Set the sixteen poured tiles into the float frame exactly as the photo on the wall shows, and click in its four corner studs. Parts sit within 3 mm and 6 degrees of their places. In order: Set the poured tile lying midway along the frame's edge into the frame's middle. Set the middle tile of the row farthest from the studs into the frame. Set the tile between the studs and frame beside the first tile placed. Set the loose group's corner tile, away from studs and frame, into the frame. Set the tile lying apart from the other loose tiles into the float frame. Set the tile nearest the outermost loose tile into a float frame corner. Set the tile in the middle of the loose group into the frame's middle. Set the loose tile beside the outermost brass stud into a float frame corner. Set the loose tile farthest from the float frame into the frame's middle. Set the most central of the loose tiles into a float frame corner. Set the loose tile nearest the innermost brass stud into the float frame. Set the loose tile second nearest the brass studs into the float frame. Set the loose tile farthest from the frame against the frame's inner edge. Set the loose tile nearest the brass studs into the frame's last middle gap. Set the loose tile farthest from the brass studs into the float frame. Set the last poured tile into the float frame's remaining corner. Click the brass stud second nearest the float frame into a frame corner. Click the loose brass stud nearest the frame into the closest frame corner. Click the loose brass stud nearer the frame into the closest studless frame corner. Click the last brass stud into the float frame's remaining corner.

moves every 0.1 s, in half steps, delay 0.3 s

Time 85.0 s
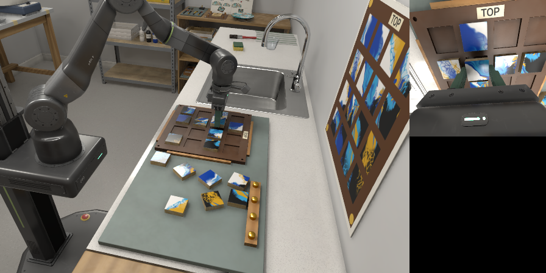C535 R519652485500600500481500402051e444540475

R498504500
R498504498
hold
hold
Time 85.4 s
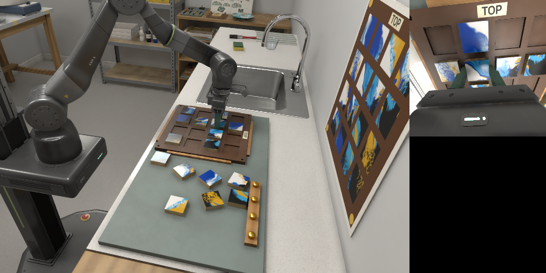C535 R519653485500600500481500402051e445540476

R498500498500500500510
R498500498500500500506
hold
hold
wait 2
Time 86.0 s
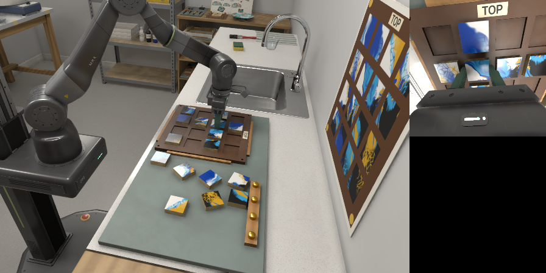C535 R519654485500600500481500402057e445540476

R498494500
R498484500
R498472496
R496464482500504500500
R492462460500510500506
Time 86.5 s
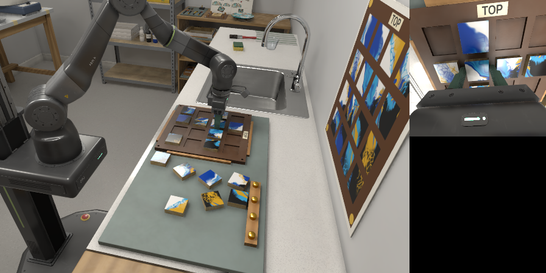C535 R519653485500600500481500402057e444540476

R489470426500518500500
R485476396500526500500
R483486378500530500500
R484492374500530500500
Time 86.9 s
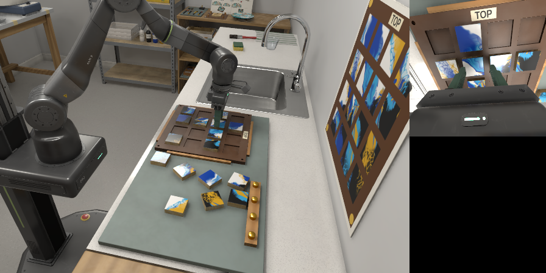C535 R518646479500600500476500403060e441536470

R483498376500530500500
R484498376500530500500
R484502374500532500500
R484506376498530500500
